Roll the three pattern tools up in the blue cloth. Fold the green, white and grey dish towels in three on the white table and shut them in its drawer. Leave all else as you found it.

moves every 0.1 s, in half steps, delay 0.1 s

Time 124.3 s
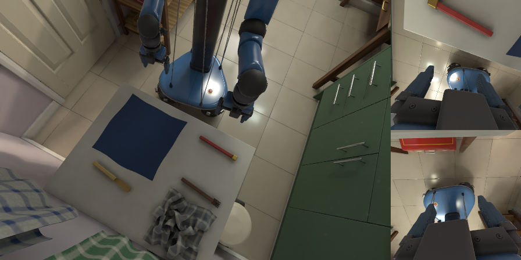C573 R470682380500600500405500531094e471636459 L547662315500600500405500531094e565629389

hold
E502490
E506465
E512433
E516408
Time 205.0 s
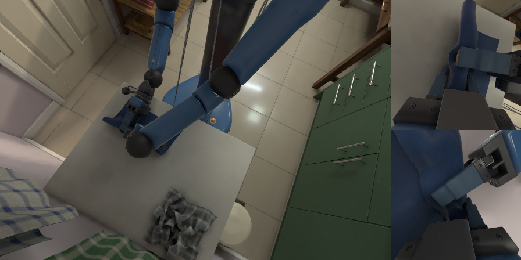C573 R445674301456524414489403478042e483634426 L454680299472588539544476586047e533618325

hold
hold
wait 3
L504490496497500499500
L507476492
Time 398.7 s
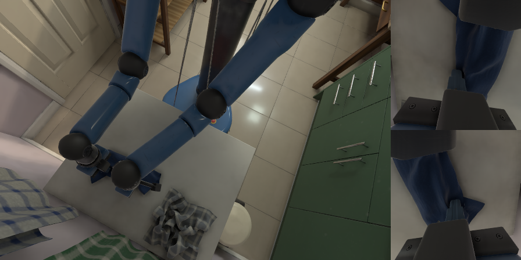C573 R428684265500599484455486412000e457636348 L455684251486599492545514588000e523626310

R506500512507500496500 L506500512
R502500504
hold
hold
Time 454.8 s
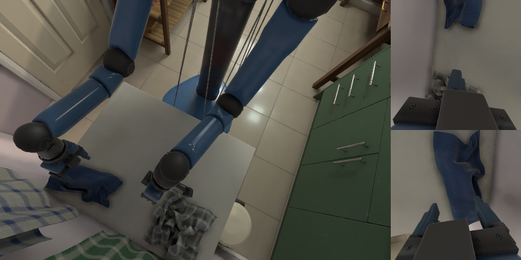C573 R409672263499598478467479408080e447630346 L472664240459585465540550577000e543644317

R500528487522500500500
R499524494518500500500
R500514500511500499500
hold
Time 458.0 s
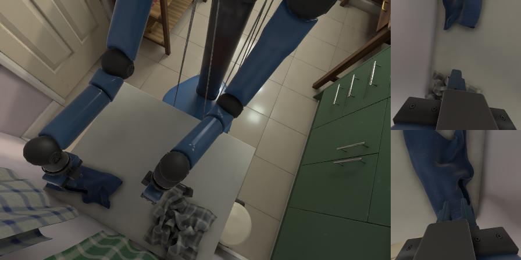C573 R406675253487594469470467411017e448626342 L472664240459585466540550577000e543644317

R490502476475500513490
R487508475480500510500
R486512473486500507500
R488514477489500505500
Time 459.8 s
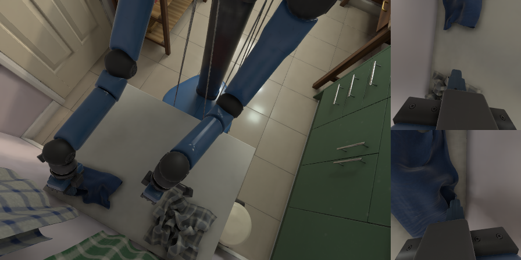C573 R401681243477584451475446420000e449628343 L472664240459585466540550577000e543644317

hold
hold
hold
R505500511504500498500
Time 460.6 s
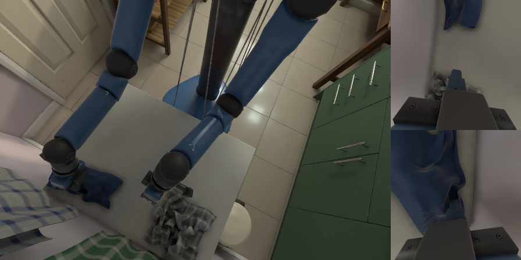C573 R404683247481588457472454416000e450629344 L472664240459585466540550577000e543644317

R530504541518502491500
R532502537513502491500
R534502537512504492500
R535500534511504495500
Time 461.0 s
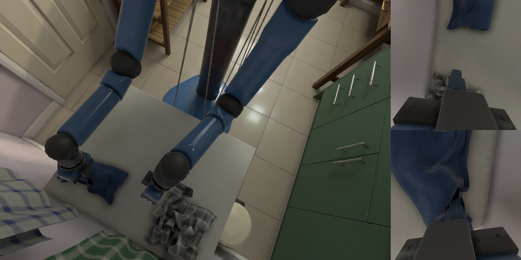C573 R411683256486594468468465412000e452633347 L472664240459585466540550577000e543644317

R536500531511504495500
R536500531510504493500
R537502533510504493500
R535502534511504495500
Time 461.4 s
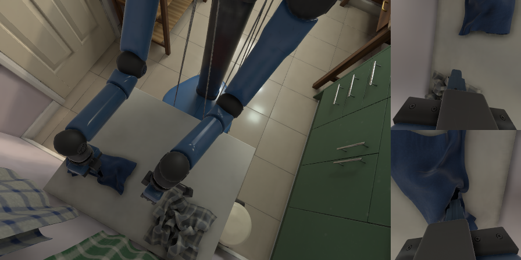C573 R419683263490596476464474411000e455637350 L472664240459585466540550577000e543644317

R535502534511504495500
R536500531510504493500
R536500531510504493500
R536500531509504495500
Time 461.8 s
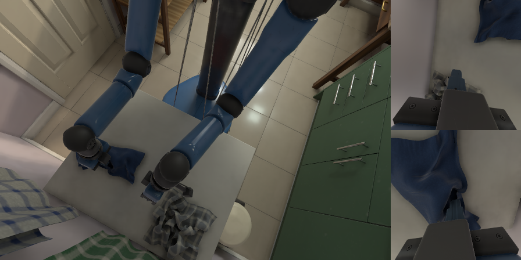C573 R426684270493598483460481410000e459641353 L472664240459585466540550577000e543644317

R537500533511504495500
R535500534510504493500
R534502532510504493500
R529500526509502495500
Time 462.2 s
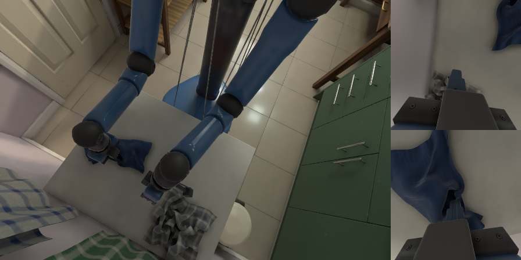C573 R434684278497600491457490410000e462644356 L472664240459585466540550577000e543644317

R520498517505502497500
R509500509
hold
R501500502
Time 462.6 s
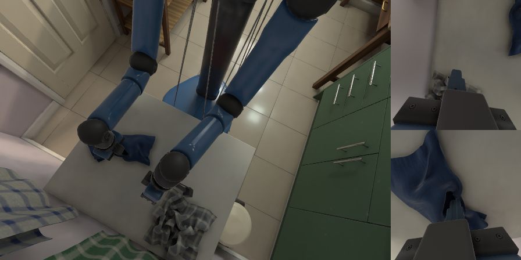C573 R438684281499600494455494411000e463645358 L472664240459585466540550577000e543644317

hold
R500498500 L500498500
R500490500e499488498 L500488500e500490500
R500474500e499472498 L500472500e500474500
R500458500e499460498 L501458502e500462500
R500450500e499456498 L501452502e499458498
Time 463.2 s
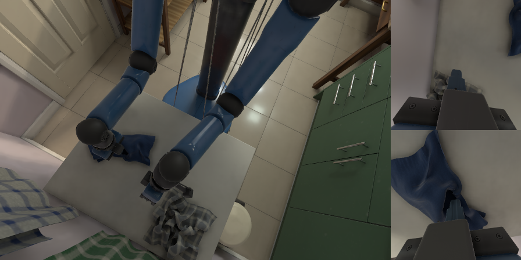C573 R438681281499600494455494411000e463642358 L472661240459585466540550577000e543642317

R500452500e499458498 L501454502e499458498
R500462500e500460500 L500462500e500460500
R500478500e501468502 L500478500e502468504
L500492500
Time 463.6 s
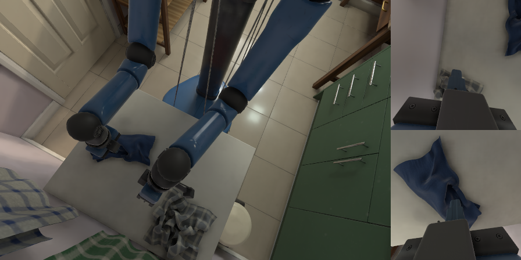C573 R438671281499600494455494411000e463633358 L472651240459585466540550577000e543632317

R501500502
hold
hold
hold
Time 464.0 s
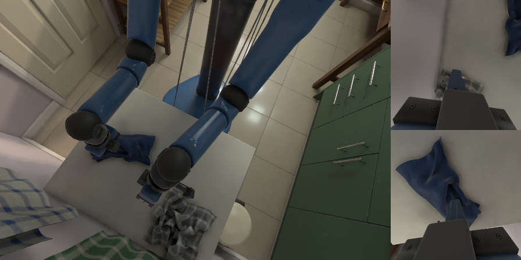C573 R438670281499600494455494411000e463631358 L472650240459585466540550577000e543631317

R500500504502496499510
R497502508502490499525
R496506513503484501500
R496508518503480501540
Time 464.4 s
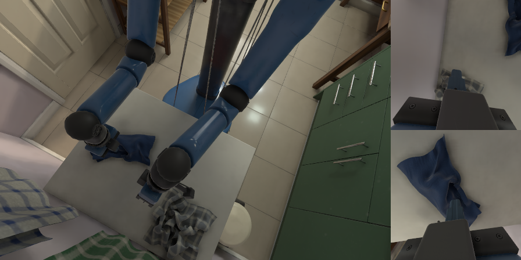C573 R438671282500600495460495408000e463631358 L472650240459585466540550577000e543631317

R495508521502478499539
R495508521503478501540
R495508521504478500527
R496506520504478500529
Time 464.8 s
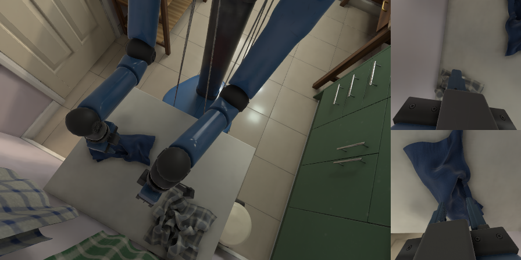C573 R437673287500600497476497403053e463633361 L472650240459585466540550577000e543631317

R496508520503478501500
R494508519503478501511
R495506516502482499500
R496504511502488499500
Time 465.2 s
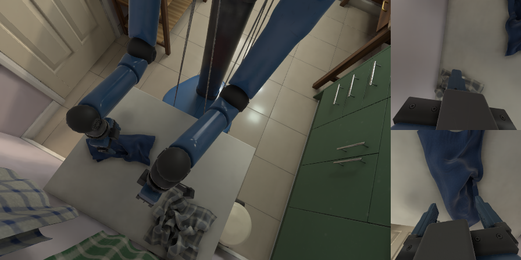C573 R435674291500600500493500400084e463634363 L472650240459585466540550577000e543631317

hold
hold
hold
hold
R500516496500494500496
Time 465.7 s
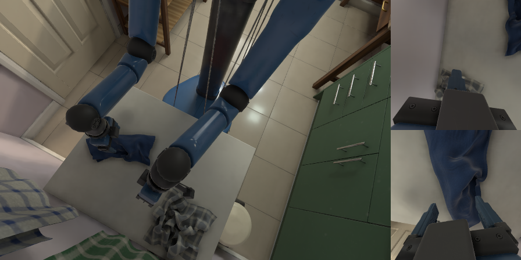C573 R435675292500600500496500400084e463635364 L472650240459585466540550577000e543631317

R500532491498488501500
R499524494
hold
R500500500500500500500
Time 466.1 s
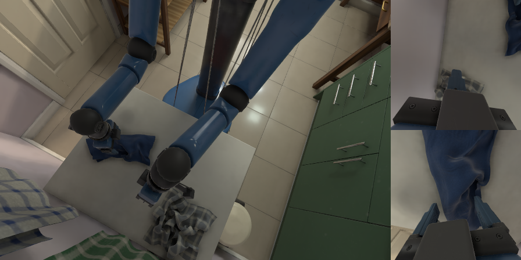C573 R435680290500600500502500400080e463635364 L472650240459585466540550577000e543631317

hold
hold
R500498500
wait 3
R500504500
R500508500
R500510500
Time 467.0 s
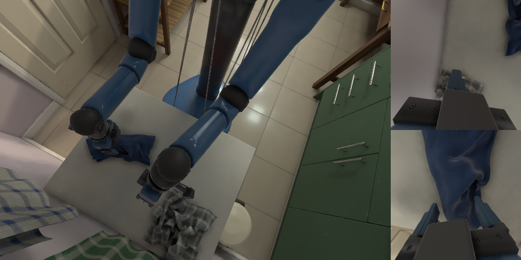C573 R435680290500600500502500400080e463635364 L472650240459585466540550577000e543631317

R500512500
R501512502
R501510502
R500510500
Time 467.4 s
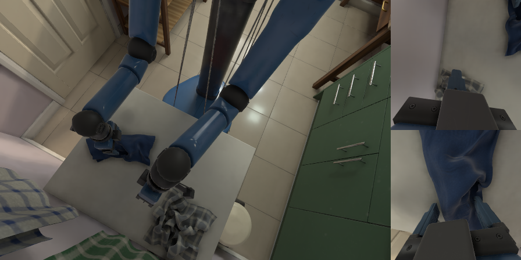C573 R435682290500600500502500400080e463635364 L472650240459585466540550577000e543631317

R500510500
hold
hold
hold
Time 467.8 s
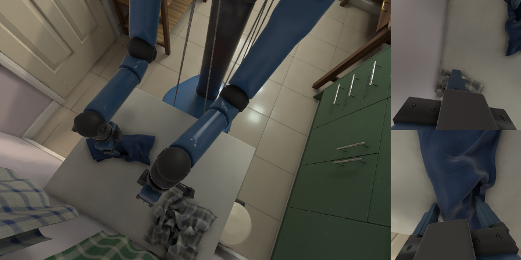C573 R435684290500600500502500400080e464635365 L472650240459585466540550577000e543631317

R502500499500500500497
R501500497
hold
R499500498500500500496
hold
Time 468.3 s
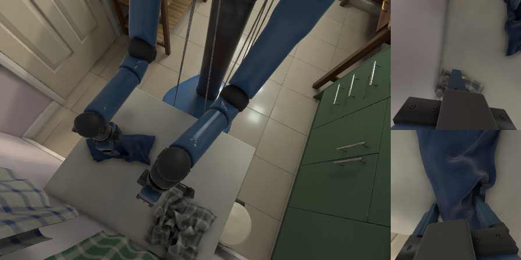C573 R435684290500600500502500400080e464635364 L472650240459585466540550577000e543631317

R500498500500500500497
R501498497
R501500497500500500497
R500500500
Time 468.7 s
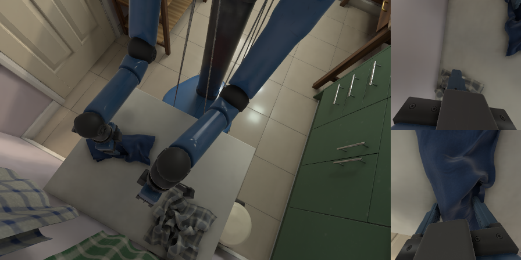C573 R435684290500600500502500400073e463635364 L472650240459585466540550577000e543631317

R501498502500500500497
hold
R500500500500500500497
hold
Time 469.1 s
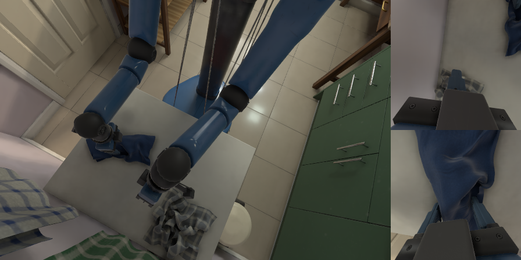C573 R435684290500600500502500400067e463635364 L472650240459585466540550577000e543631317

R500500500500500500497
hold
hold
R500500500500500500497
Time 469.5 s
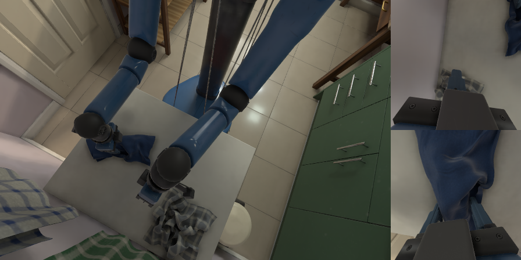C573 R435684290500600500502500400061e463635364 L472650240459585466540550577000e543631317

hold
R499500498500500500497
hold
R499500498500500500497
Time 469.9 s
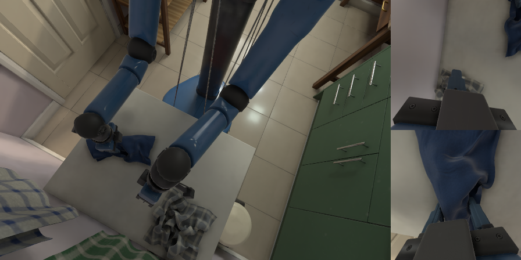C573 R435684290500600500502500400055e463635364 L472650240459585466540550577000e543631317

R501500497
R501500497500500500497
hold
R499500498500498500497
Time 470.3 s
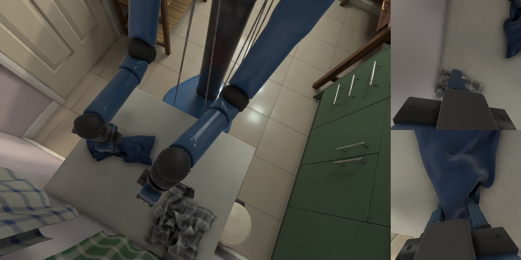C573 R435684289500600500502500400050e463634363 L472650240459585466540550577000e543631317

hold
hold
R500500500500502500497
hold
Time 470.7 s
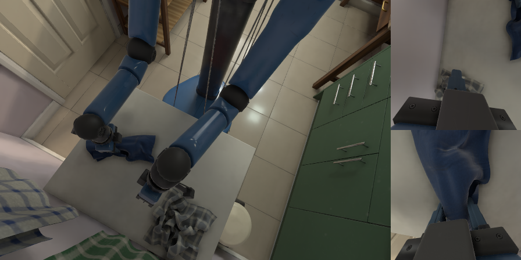C573 R435684289500600500503500400047e463634363 L472650240459585466540550577000e543631317

R500500500500500500497
hold
hold
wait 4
R502496499
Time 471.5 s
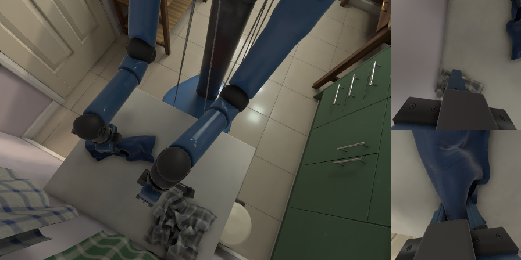C573 R435684289500600500502500400043e463634363 L472650240459585466540550577000e543631317

R502490499500502500500
R502484499498504501497
R501480497498504501496
R500480496498508501509
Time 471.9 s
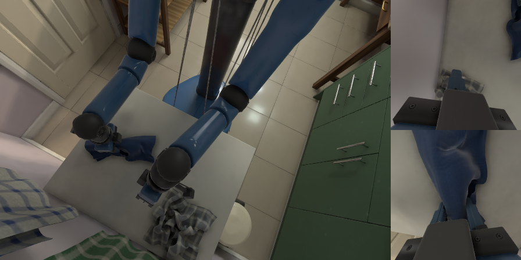C573 R435683288500600499501499400042e463634363 L472650240459585466540550577000e543631317

R501480493498514501500
R502484490498518501497
R502484486496522502497
R503484483496522500500
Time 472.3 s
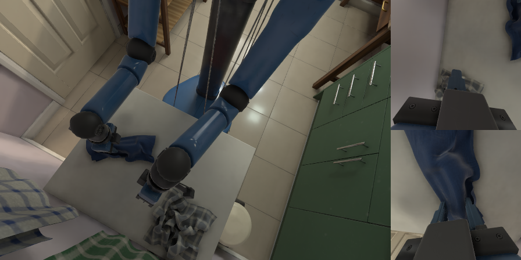C573 R435679287499600498491498400041e463634362 L472650240459585466540550577000e543631317

R502486486497518499500
hold
R502498499500502500497
R501500502
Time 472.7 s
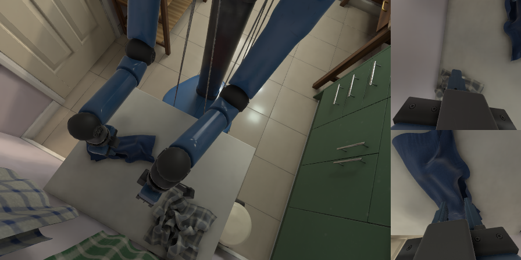C573 R435676284498600496478496402038e463632360 L472650240459585466540550577000e543631317

hold
R498498501 L499500503500500500510
R493496499500498500505 L501506515505496497509
R485494501499496498511 L501516533511490495521
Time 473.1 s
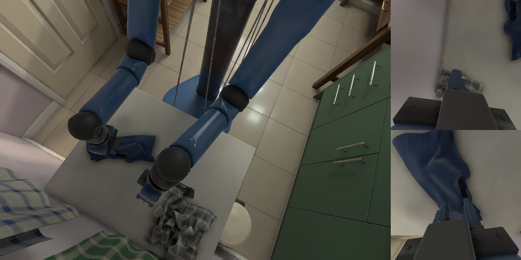C573 R435676284498600496478496402035e463632360 L472650240459585466540550577000e543631317

R475492504499492498500 L501526551516484492500
R468488503499490498509 L501530564521482489536
R465488502498490496500 L499532570523480488500
R465488502498490496507 L500534572522478487534
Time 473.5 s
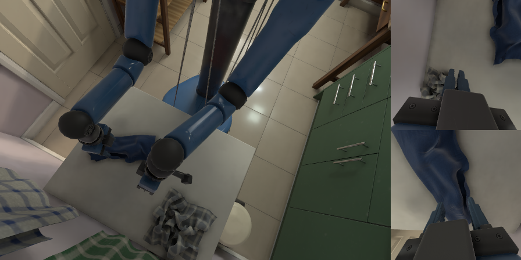C573 R431675284500600496483496402052e460631359 L472655249466590471534541585009e542632321

R466490504498490496500 L501536573523480488500
R462492506498490496508 L503534572523480488517
R448494508496488496500 L505532576524482490500
R433496509492486493508 L505532580525484492512
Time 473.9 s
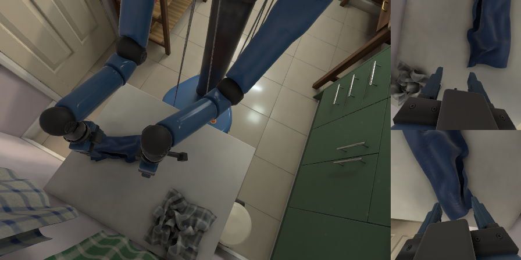C573 R422672285503600495491495401068e456629358 L472663267480597484521520596062e540633326

R428500512491486491500 L506532582524484495500
R429502511491486491504 L505528580524486495506
R443504511495488494500 L506524564520488495500
R459500507496492496500 L503516546513492495500
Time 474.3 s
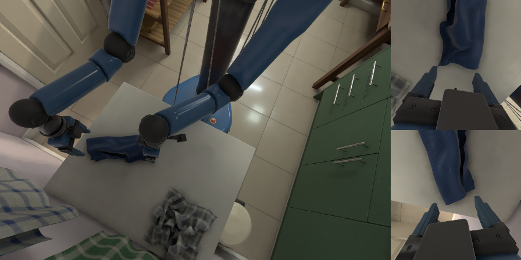C573 R407672287511599489501489401080e446626359 L474670285486599501510501600080e542636331

R479500504 L503508523508496498500
hold
hold
hold
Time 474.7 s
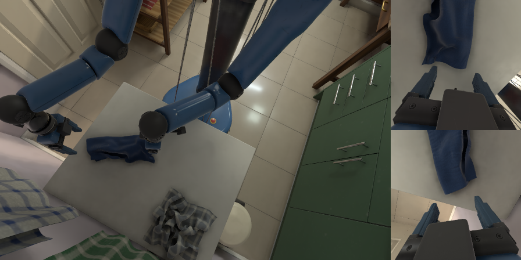C573 R401673288513598488505487401080e442624358 L474673291488599506505494600080e543637333

hold
hold
R514500493501500502493 L496502493497502499493
R529502486504500504479 L492504484496504497479
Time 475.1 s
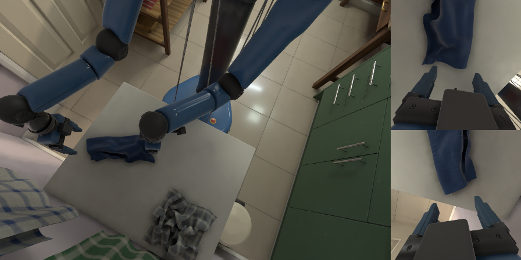C573 R402673288513598488505487401080e442624358 L474673290488599506506494600080e543637333

R545504477507502505500 L487506475497506495500
R556506469508502507466 L484508468497508495465
R560506468508502507500 L480508465496510496500
R561506469508504507470 L481508467495510494480
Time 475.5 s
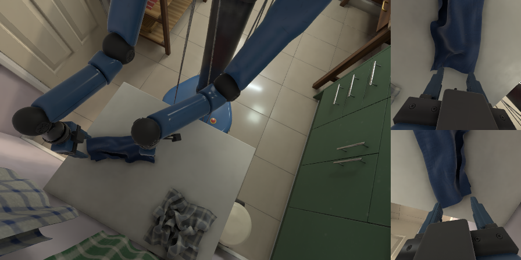C573 R412674283508599493504492400056e448624355 L471674284492600504511496599046e539634329

R559506470508504507500 L484508468495508494500
R554508473508502507500 L483510471495508494500
R537514484505500506500 L487512478496508496500
R519520493503500505500 L491514487498506496500
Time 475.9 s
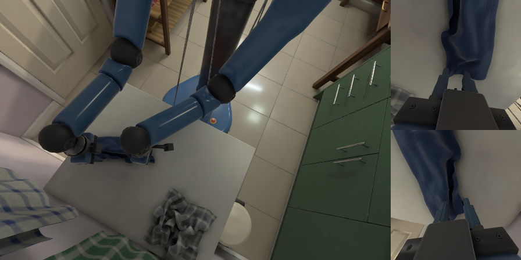C573 R425676276503600499502499400034e454623350 L467677277497600501518499598032e532629325

R509520495 L494514492498504496500
R507516496501500502500 L495514494496502497497
R504512494 L496516497
R501508493 L497516499
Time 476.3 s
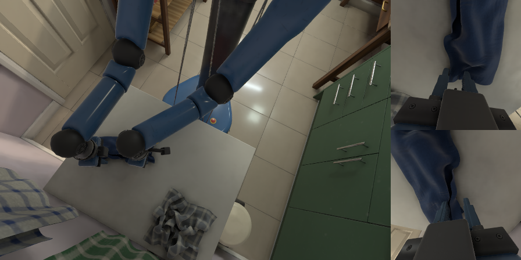C573 R426680275500600500502500400034e457623349 L466680276499600500520500598032e530627323

R500506491 L500516500500500500497
R500506491 L500514500
R501506493 L499512498
R500506496 L499508498
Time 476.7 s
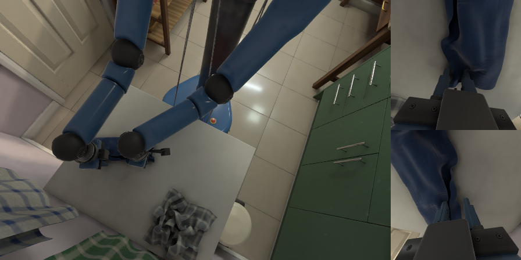C573 R427681273500600500502500400034e456621348 L465684275500600500520500598029e530627323

L500504500
hold
hold
hold
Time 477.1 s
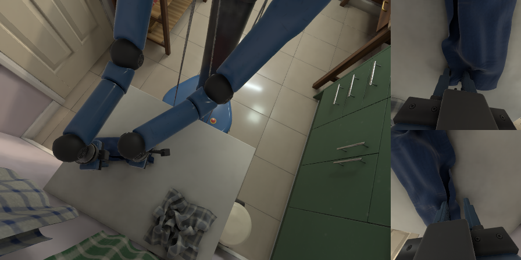C573 R426682273500600500502500400034e456621347 L465685275500600500520500598029e530626323

hold
R502504499
R502506499
R500506500
R500508500
